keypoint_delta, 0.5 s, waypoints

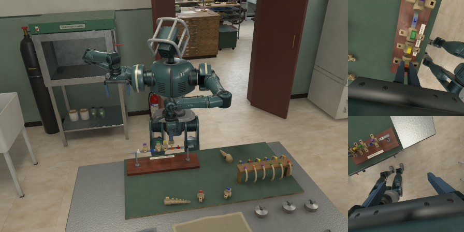R -343 665 1468, 0 100 0, -100 0 2, 110. L -47 878 1321, -1 100 -1, -13 0 99, 9. Base. Camera 1079, -2 49 87, 100 3 0

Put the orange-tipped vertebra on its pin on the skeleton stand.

R500500500 L500508499502500491500500509
